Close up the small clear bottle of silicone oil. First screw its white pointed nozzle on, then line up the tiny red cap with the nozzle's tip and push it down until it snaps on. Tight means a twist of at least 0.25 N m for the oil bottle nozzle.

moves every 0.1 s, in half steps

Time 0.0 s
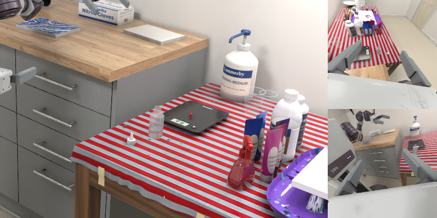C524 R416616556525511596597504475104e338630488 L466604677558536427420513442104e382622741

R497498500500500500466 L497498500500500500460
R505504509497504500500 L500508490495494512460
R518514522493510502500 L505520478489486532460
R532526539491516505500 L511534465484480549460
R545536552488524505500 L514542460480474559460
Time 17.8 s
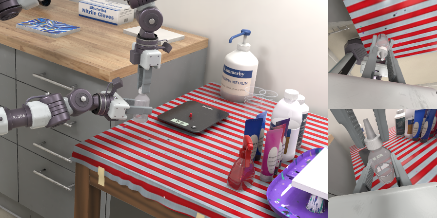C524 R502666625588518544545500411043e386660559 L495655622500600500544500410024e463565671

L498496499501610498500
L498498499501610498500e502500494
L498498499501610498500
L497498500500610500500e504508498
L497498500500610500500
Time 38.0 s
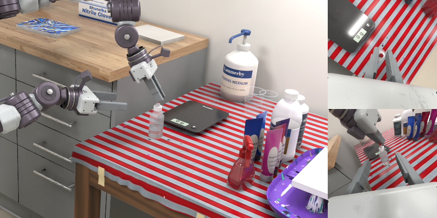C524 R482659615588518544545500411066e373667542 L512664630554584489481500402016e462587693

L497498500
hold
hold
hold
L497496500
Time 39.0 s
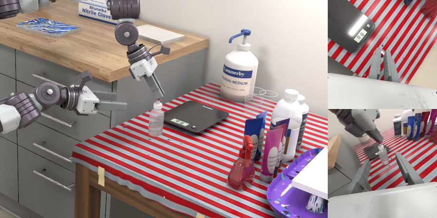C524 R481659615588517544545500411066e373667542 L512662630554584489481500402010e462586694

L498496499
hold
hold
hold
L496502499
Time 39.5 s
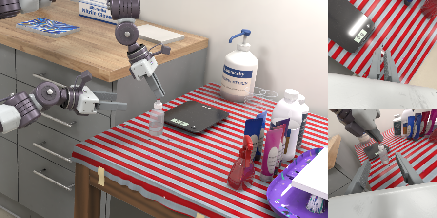C524 R482659615588518544545500411066e373667542 L512662630554584489481500402010e462586693

L496508499
L497510500
L497506500
hold
L497498500501500498516
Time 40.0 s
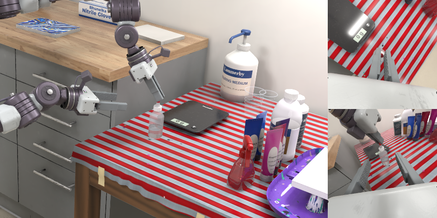C524 R482659615588518544545500411066e373667542 L512664630554584489481500402010e462587693

hold
hold
hold
L496496499500500500504
L489484501
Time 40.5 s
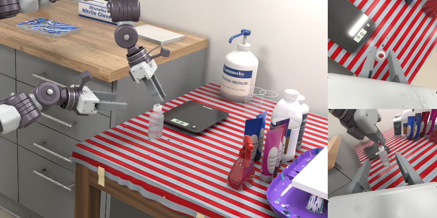C524 R482659615588518544545500411066e373667542 L512664630554584490481500402030e462587693

L482468503498500499530
L473448504e491474508
L468436505e488460508
L466430503500500497500e486450504
L468434505e483444502
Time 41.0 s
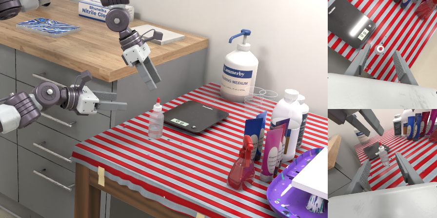C524 R481659615588517544545500411066e373667542 L505650631556582489481500402060e460580696

L473440504
L476450504501500498500e487464500
L482464503e490474500
L487474503e492478501
L492484501e496488499
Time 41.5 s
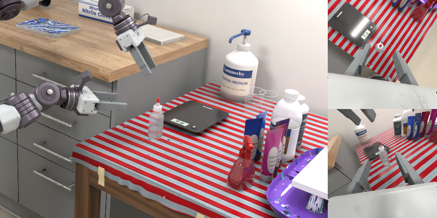C524 R482659615588518544545500411066e373667542 L501641632556582489481500402060e456570696

hold
hold
L498498499
hold
hold
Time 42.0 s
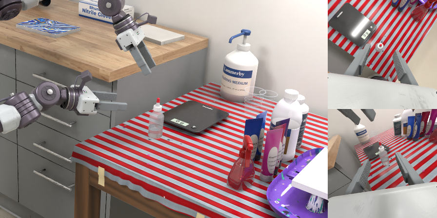C524 R482659615588518544545500411066e373667542 L501640632556582489481500402060e456570696

hold
hold
hold
hold
hold
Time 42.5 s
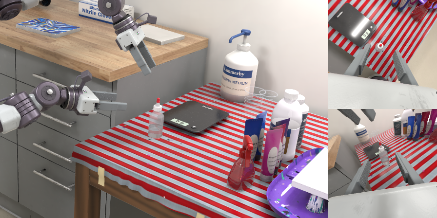C524 R482659615588518544545500411066e373667542 L501640632556582489481500402060e456570696

done
